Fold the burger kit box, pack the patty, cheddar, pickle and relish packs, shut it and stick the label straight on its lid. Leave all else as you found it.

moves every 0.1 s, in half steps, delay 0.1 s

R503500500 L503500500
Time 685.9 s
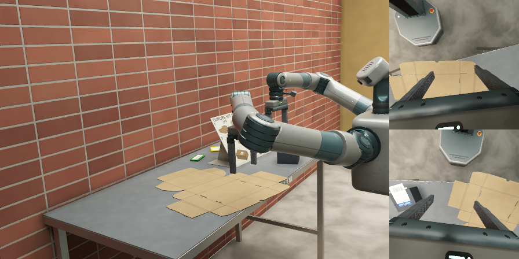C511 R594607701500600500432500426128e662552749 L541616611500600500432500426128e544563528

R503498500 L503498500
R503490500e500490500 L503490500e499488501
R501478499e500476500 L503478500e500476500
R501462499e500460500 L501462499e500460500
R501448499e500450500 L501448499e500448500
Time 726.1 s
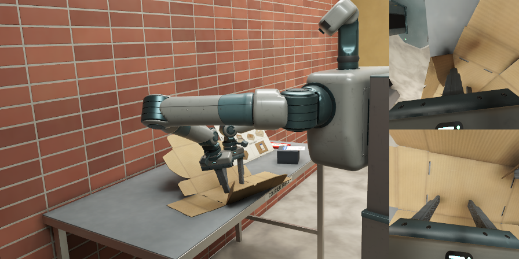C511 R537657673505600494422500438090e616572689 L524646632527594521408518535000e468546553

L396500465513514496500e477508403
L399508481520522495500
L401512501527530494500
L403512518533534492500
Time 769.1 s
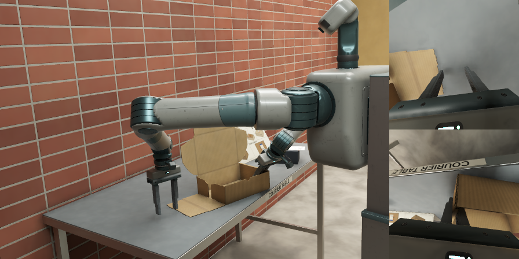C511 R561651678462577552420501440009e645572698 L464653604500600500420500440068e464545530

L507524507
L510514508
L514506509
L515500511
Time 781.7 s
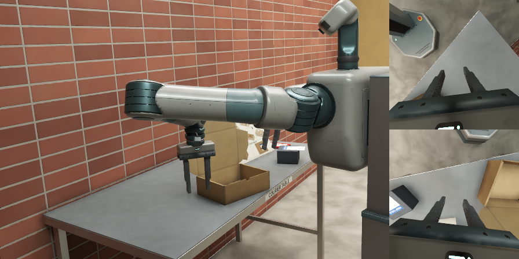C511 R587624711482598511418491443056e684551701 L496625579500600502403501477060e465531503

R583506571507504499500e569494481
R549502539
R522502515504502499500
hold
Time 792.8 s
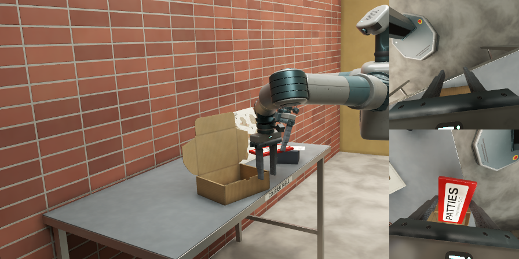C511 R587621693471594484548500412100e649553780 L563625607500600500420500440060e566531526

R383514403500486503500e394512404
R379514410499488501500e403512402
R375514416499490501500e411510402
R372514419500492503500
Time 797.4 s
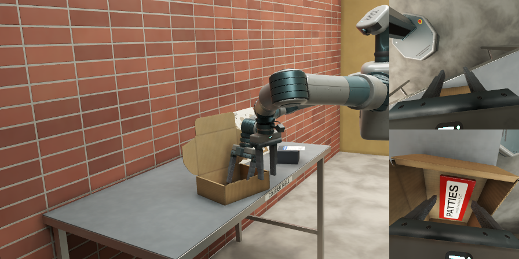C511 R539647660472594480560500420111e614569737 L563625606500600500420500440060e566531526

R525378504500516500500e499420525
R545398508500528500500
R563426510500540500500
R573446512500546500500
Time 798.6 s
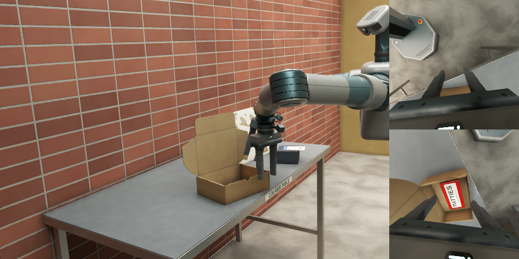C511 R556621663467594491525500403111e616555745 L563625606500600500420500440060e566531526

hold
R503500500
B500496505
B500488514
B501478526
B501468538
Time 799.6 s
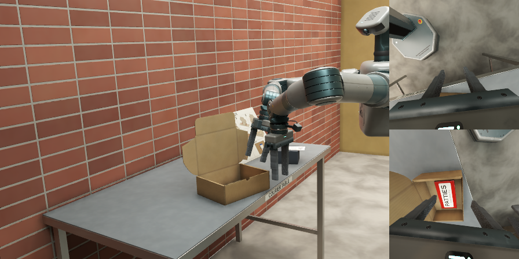C511 R560621658469594486542500409111e606554749 L577625603500600500432500427060e591531524

B505435578
B505433580
B506433580
B505434579
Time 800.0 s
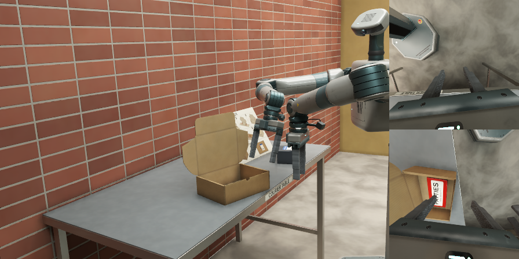C511 R567621651474594478563500423111e587554750 L598625603500600500453500412060e635531531

B505437575
B504442570
B504448563
B502455554
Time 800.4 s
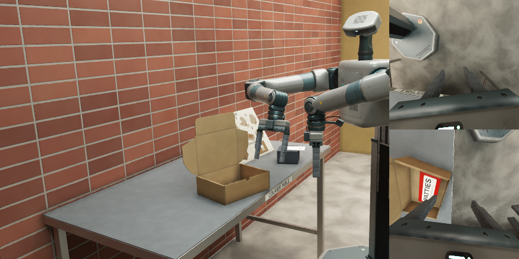C511 R573621648478594474577500436111e576554749 L612625606500600500470500405060e658531540

B502463544
B501472533
B501482521
B500493509
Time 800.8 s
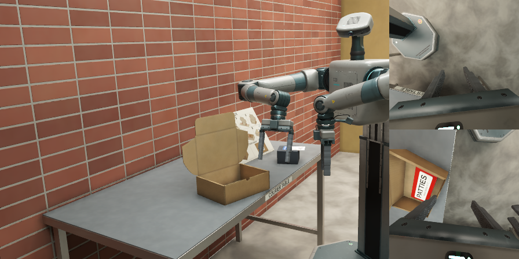C511 R578621646482594471584500446111e566554747 L621625609500600500482500402060e679531552

hold
hold
hold
hold
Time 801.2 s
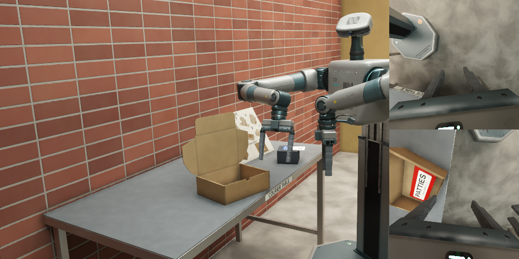C511 R578621645482594471584500446111e566554746 L622625609500600500483500402060e679531552

hold
hold
hold
Re499484501
Re499454496
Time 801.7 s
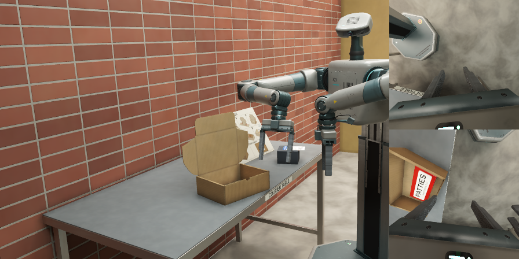C511 R578621645482594471584500446111e566554746 L622625609500600500483500402060e679531552

Re500426494
Re504408486
Re508396485
Re512396481
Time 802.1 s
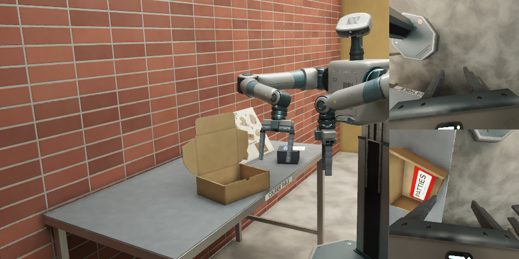C511 R578621645481594471584500446111e566546745 L622625609500600500483500402060e679531552

Re518396475
Re523396474
Re526406472
hold
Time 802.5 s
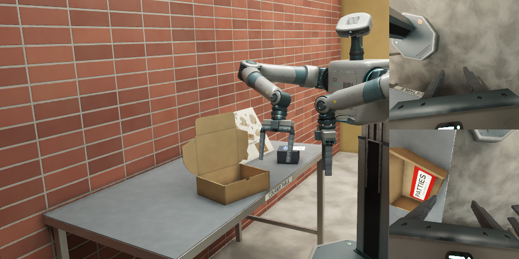C511 R578621645481594471584500446111e568530742 L622625609500600500483500402060e679531552

hold
hold
hold
hold
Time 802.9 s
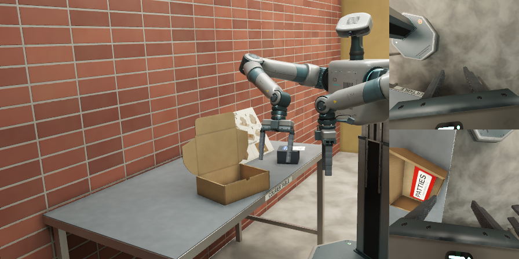C511 R578621645482594471584500446111e571522740 L622625609500600500483500402060e679531552

hold
R514476530500516500517
R524450559501532499500
R532424587501546499500e509420540
R535412601501552499500
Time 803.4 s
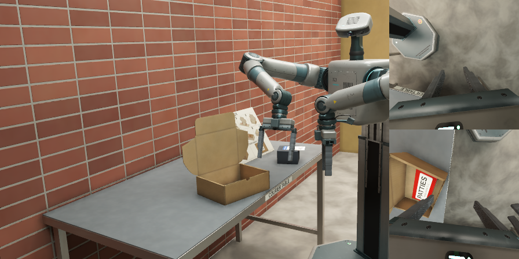C511 R579618648480594472581500441128e571519741 L622625609500600500483500402060e679531552

R531406609503552500500
R525402615503552497500
R518400618503548497500
R511398622503546497500e528412593
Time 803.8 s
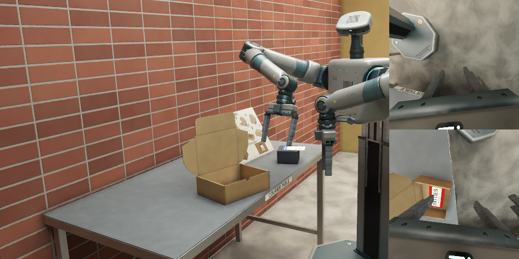C511 R584604664474594479562500422128e573506750 L622625609500600500483500402060e679530552

R502400625503542497500e532418604
R492402626503540497500e534426615
R482408627503538497500e532440625
R474414629503534497500e534452633
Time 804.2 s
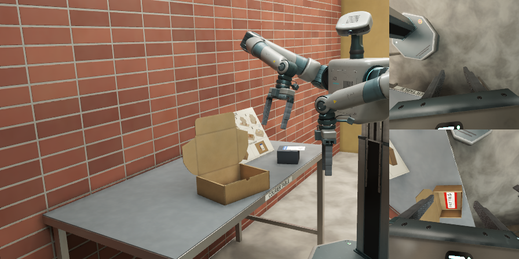C511 R584587684471595487540500408128e578491770 L622625609500600500483500402060e679530552

R464422633503532497500e534466639
R455430635501530499500e537480645
R445440636501528499500e535496646
R441450637501526499500e537508642
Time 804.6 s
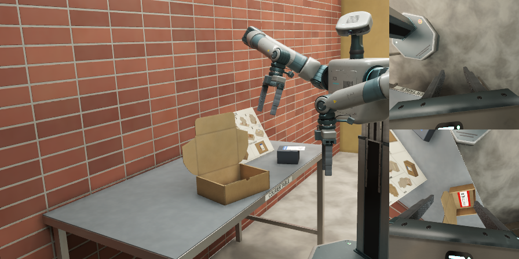C511 R579576701470595492526500403128e582487786 L622625609500600500483500402060e679530552

R434462638501526499500e536518638
R431470638501526499500e537528631
R429480639501528499500e538534622
R429490639501528499500e537542615
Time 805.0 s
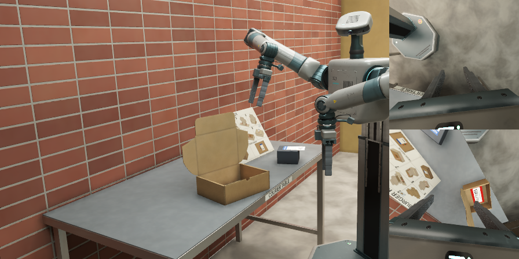C511 R569569722470595496512500401128e588489808 L622625609500600500483500402060e679530552

R428498638501530499500e537544607
R428506641501532499500e536548597
R429514639501534499500e535552590
R431520641501536499500e534554582
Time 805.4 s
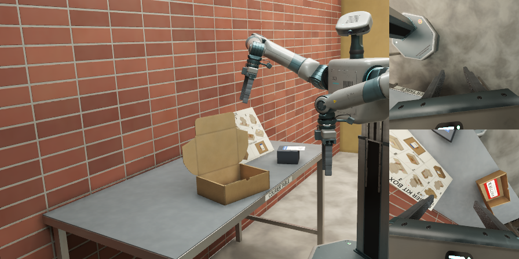C511 R557567743471596501497500400128e594496826 L622625609500600500483500402060e679530552

R433526641501538499500e533554575
R436532641501540499500e532552568
R439538641501542499500e531554564
R443542640500544500500e530552557
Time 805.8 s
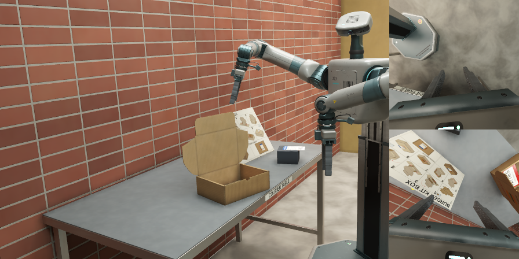C511 R547571764473596506478500403128e599504838 L622625609500600500483500402060e679530552

R448548642500548500500e527556551
R452552641500550500500e522566548
R456558639501552499500
R461560635501554499500
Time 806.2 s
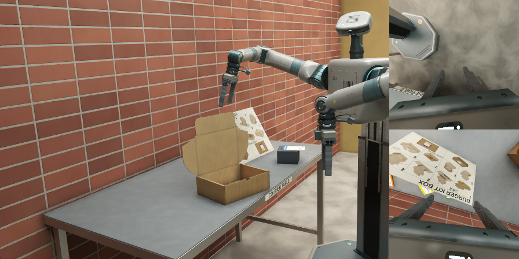C511 R538577786476596512455500411128e604513847 L622625609500600500483500402060e679530552

R468566631500554500500
R472568627499554499500
R478570622499554499500
R481572617499554499500e514548522
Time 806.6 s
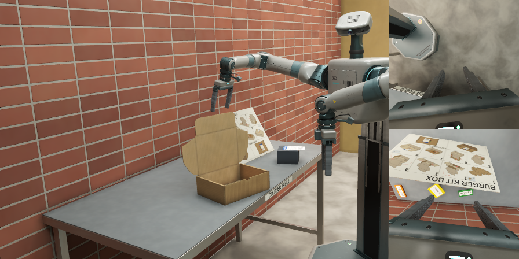C511 R532587806482597517431500427128e606522853 L622625609500600500483500402060e678530552

R486576613500554500500
R490578609500554500500
R495584605500554500500
R498590599500554500500
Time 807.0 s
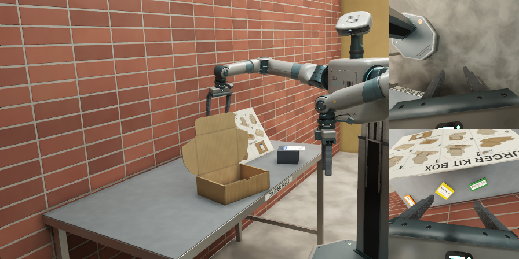C511 R529598824488597521414500450128e608529856 L622625609500600500483500402060e679530552

R502600595499554501500
R505610589499552501500
R509622581499550501500
R511632571499544501500
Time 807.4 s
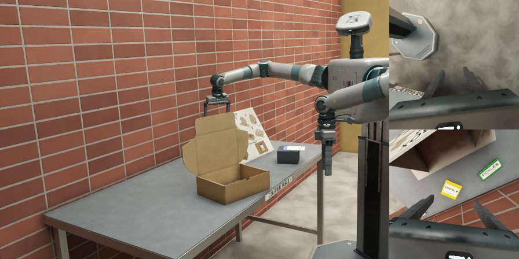C511 R529613838495597522403501477128e609535857 L622625609500600500483500402060e679530552

R511640554499536501500
R511638542499526501500
R509604525499516501500
hold
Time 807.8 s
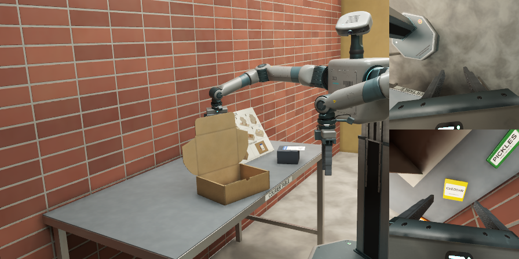C511 R530634848500598522400501498128e607541856 L622625609500600500483500402060e679530552

hold
hold
hold
hold
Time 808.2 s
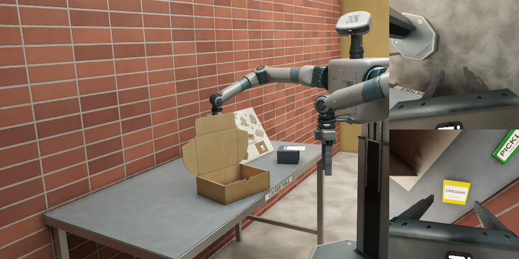C511 R530641850500598522400500501128e606543855 L622625609500600500483500402060e679530552

hold
hold
R501502499
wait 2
R501520499
R500538500e490520492 Le501500499
R500556500500498500500e484530488
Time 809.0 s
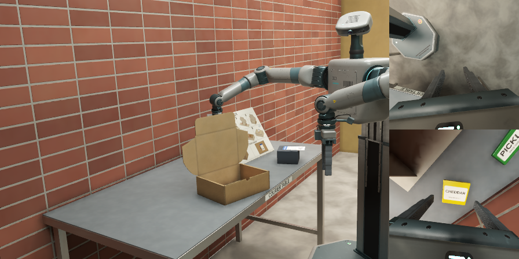C511 R530642849500598522400500501128e606544855 L622625609500600500483500402060e679530552

R499564501e482526486
R499566501e485524487
R501562501500498500500
R501546501
